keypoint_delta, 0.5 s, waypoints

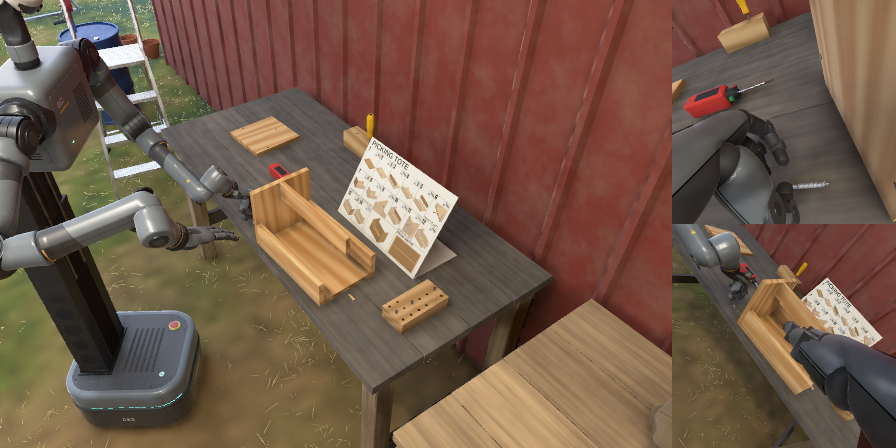R -358 962 973, 1 100 0, 56 0 83, 28, tips 58 103 74, 33 143 97, 6 153 102, -22 144 97. L -308 1235 1466, 13 97 -20, -60 -8 -79, 8, tips 17 -29 108, 25 -63 109, 6 -44 75, -13 -40 67. Base. Camera 2048, -1 66 76, 100 1 0

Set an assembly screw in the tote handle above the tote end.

R500500500503500504498500496t500500499i500500500r500500500 L501533498500500503496499495t500500500i500499500m500500500r500500499 B500500500
